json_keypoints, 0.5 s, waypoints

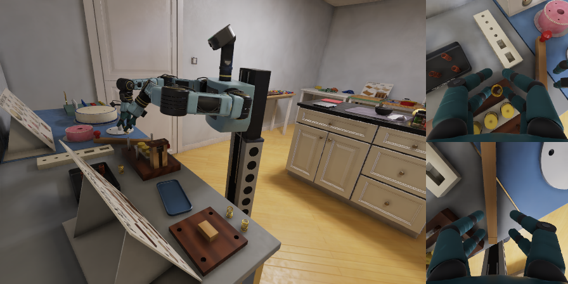R 534 -204 111, 0 0 -100, -26 -97 0, 41, tips 19 -29 131, 19 29 131, -19 29 131, -19 -29 131. L 542 -18 168, 61 -8 -79, -14 -99 0, 15, tips 19 16 131, 19 -15 131, -19 -16 131, -19 16 131. Base. Camera 425 983 494, -30 -88 -38, -95 29 7
{"right": {"points": [533.5, -204.6, 230.8, 541.5, -174.6, 110.9, 525.6, -233.7, 110.7], "thumb": [18.6, -28.7, 131.1], "index": [18.6, 28.8, 131.0], "middle": [-18.6, 28.9, 131.0], "ring": [-18.6, -29.3, 131.2]}, "left": {"points": [469.0, -8.0, 262.6, 540.0, -35.0, 168.1, 544.8, -0.7, 168.3], "thumb": [18.6, 15.7, 130.8], "index": [18.6, -15.2, 130.6], "middle": [-18.6, -15.7, 131.3], "ring": [-18.6, 15.9, 131.2]}, "base": [0.0, 0.0, 0.000]}

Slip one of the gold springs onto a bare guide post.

{"right": {"points": [533.6, -204.3, 230.8, 541.6, -174.2, 110.9, 525.7, -233.4, 110.7], "index": [18.6, 28.6, 130.7], "middle": [-18.6, 29.0, 130.9], "ring": [-18.6, -29.4, 131.2]}, "left": {"points": [465.0, -13.6, 248.3, 535.7, -41.3, 153.9, 540.7, -7.1, 153.9], "thumb": [18.6, 15.4, 130.8], "index": [18.6, -15.1, 130.7], "middle": [-18.6, -9.9, 129.4], "ring": [-18.6, 9.9, 129.3]}, "base": [0.0, -0.1, 0.000]}
